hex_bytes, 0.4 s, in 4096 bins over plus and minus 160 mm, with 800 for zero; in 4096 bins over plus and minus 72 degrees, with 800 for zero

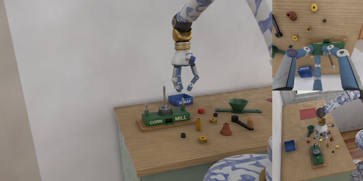R 174 198 813, -1 100 -1, -93 0 36, 30, tips 0 -23 147, 20 12 147, -20 12 147. Base. Camera 369, -2 23 97, 100 8 0

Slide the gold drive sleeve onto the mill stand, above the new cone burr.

8E1584B3C7FB7EC856CA6800800800800800800800800800800800800
